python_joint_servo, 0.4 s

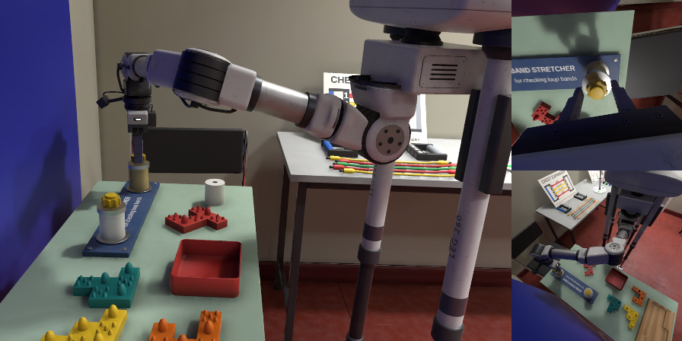R joints -2 107 99 82 72 84 -76, 692 -371 106, 0 0 -100, -4 -100 0, 51. Torso joints 535. Base. Camera 723 830 477, -26 -91 -32, -96 26 5
arm.servo_j([-0.029, 1.868, 1.720, 1.439, 1.258, 1.464, -1.332])
arm.gripper.move(0.051)
torso.move(0.535)
base.move(0.000, 0.000, 0.000)

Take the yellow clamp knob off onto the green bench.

arm.servo_j([-0.034, 1.812, 1.655, 1.432, 1.318, 1.520, -0.435])
